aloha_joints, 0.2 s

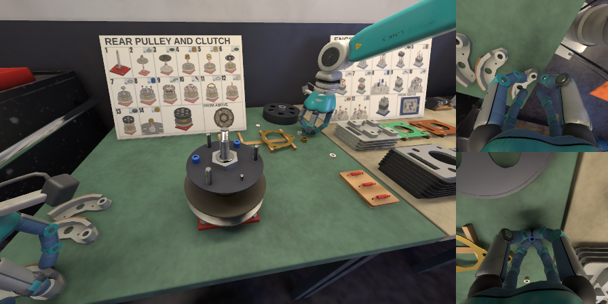R joints 73 48 -95 58 -79 62 -23, 564 -361 12, 1 0 -100, -70 -71 -1, 7, tips 0 -11 122, 11 0 122, 0 10 122, -10 0 123. L joints 101 46 -132 140 -123 44 9, 245 212 45, -2 0 -100, -37 -93 1, 26, tips 0 19 123, 20 0 123, 0 -20 123, -19 0 123. Torso joints 466. Base. Head -9 38. Camera 161 -14 271, 78 -13 -62, -16 -99 0
[1.767, 0.797, -2.297, 2.446, -2.147, 0.772, 0.156, 0.20, 0.000, 0.019, 0.123, 0.020, 0.000, 0.123, 0.000, -0.020, 0.123, -0.019, 0.000, 0.123, 1.278, 0.845, -1.651, 1.018, -1.382, 1.087, -0.403, 0.06, 0.000, -0.011, 0.122, 0.011, 0.000, 0.122, 0.000, 0.010, 0.122, -0.010, 0.000, 0.123, 0.466, 0.000, 0.000, 0.000, -0.163, 0.664]

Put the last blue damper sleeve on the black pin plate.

[1.768, 0.797, -2.297, 2.445, -2.145, 0.771, 0.155, 0.21, 0.000, 0.020, 0.123, 0.020, 0.000, 0.123, 0.000, -0.020, 0.123, -0.020, 0.000, 0.123, 1.275, 0.842, -1.652, 1.014, -1.383, 1.085, -0.406, 0.00, 0.000, -0.006, 0.120, 0.004, 0.000, 0.119, 0.000, 0.002, 0.119, -0.002, 0.000, 0.119, 0.466, 0.000, 0.000, 0.000, -0.162, 0.663]
